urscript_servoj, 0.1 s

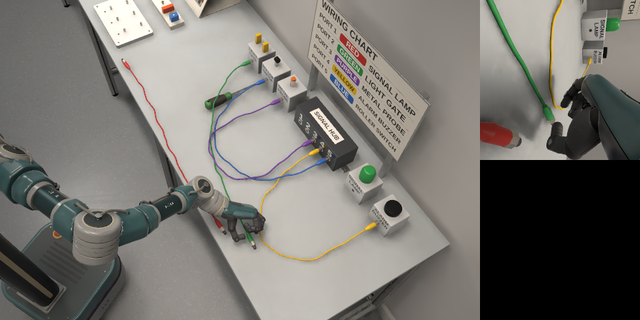R joints 40 106 -73 96 33 -55 49, 293 -737 24, -40 -57 -72, 82 -57 0, 14, tips 17 27 106, 17 68 108, 6 43 74, -10 40 66, -22 39 59. Torso joints 641. Base. Camera -165 -962 1300, 45 26 -86, 50 -87 0
servoj([0.7039, 1.8543, -1.2737, 1.6751, 0.5787, -0.9535, 0.8531])
rq_move(218)
set_thumb([0.017, 0.027, 0.106])
set_index([0.017, 0.068, 0.108])
set_middle([0.006, 0.043, 0.074])
set_ring([-0.010, 0.040, 0.066])
set_little([-0.022, 0.039, 0.059])
set_torso([0.641])
set_base([0.000, 0.000, 0.0000])

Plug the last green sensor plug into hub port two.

servoj([0.6912, 1.8245, -1.3096, 1.6486, 0.5357, -0.9281, 0.9066])
set_little([-0.022, 0.040, 0.059])
set_base([0.000, 0.000, 0.0003])
